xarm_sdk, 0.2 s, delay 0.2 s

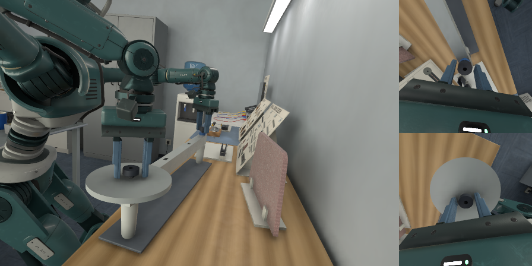R 239 -436 153, -1 1 -100, -100 -2 1, 41. L 535 -32 154, 0 -1 -100, -28 96 -1, 41. Base. Camera 210 -868 337, 34 91 -22, 94 -33 11
right.set_servo_cartesian([239.5, -436.1, 153.1, 179.6, 0.5, -88.6])
right.set_gripper_position(315)
left.set_servo_cartesian([534.6, -32.0, 154.2, -179.7, -0.1, -163.5])
left.set_gripper_position(319)
base.move(0.0, 0.0, 0.0)

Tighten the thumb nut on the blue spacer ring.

right.set_servo_cartesian([240.1, -436.2, 153.3, 180.1, 0.8, -33.5])
left.set_servo_cartesian([534.9, -32.9, 154.0, -179.9, -0.5, -111.7])
base.move(0.0, -0.2, 0.0)
